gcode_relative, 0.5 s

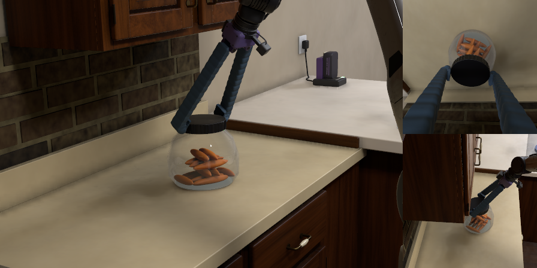R 241 -879 1094, 27 -47 -84, 86 51 -1, 132. Camera 618 869 1507, -20 -95 -25, -98 22 -3

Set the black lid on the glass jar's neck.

G91 G1 X-0.1 Y0.7 Z-0.3 A-0.2 B-0.2 C-16.4 S122.1
